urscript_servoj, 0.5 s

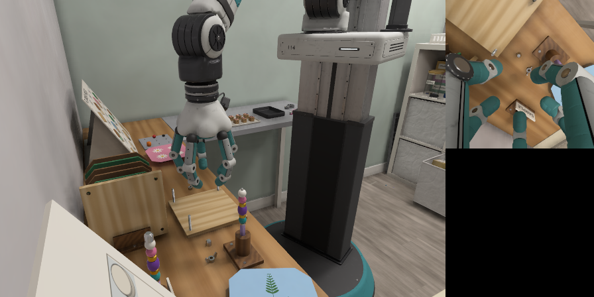R joints -7 57 79 0 45 -48, 684 79 181, -1 0 -100, 57 82 -1, 59, tips 0 -45 147, 32 -10 147, 20 28 147, -20 28 147, -32 -11 147. Torso joints 864. Camera 1028 454 444, -67 -64 -38, -68 73 -2
servoj([-0.1253, 0.9868, 1.3723, -0.0020, 0.7869, -0.8354])
rq_move(159)
set_thumb([0.000, -0.045, 0.147])
set_index([0.032, -0.010, 0.147])
set_middle([0.020, 0.028, 0.147])
set_ring([-0.020, 0.028, 0.147])
set_little([-0.032, -0.011, 0.147])
set_torso([0.864])

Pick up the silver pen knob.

servoj([-0.1190, 1.0785, 1.3356, 0.0056, 0.7266, -0.8561])
rq_move(213)
set_thumb([0.000, -0.023, 0.146])
set_index([0.017, -0.005, 0.146])
set_middle([0.010, 0.015, 0.146])
set_ring([-0.010, 0.014, 0.146])
set_little([-0.016, -0.005, 0.146])
